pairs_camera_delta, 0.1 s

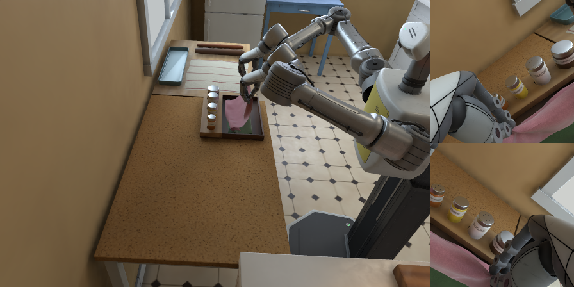R 146 -308 1448, -5 76 65, -100 -6 -1, 0, tips 16 37 133, 25 50 134, 7 50 135, -11 51 131. L 141 -193 1313, -5 76 65, 100 6 0, 0, tips 18 -49 132, 26 -54 136, 4 -48 134, -11 -50 131. Base. Camera 871, 5 -76 -65

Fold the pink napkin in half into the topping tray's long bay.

R: position x=+31 y=+23 z=+19 rotation rx=-0.2 ry=+0.2 rz=-0.3 thumb thumb_x=+3 thumb_y=+26 thumb_z=-11 index index_x=-5 index_y=-16 index_z=-7 middle middle_x=-1 middle_y=-7 middle_z=-4 | L: position x=+30 y=+23 z=+18 rotation rx=-0.2 ry=+0.2 rz=-0.2 thumb thumb_x=+2 thumb_y=-21 thumb_z=-11 index index_x=-6 index_y=+20 index_z=-9 middle middle_x=+2 middle_y=+6 middle_z=-4 ring ring_x=+0 ring_y=-1 ring_z=+0 | base forward=+0 left=+0 turn_left=+0.0
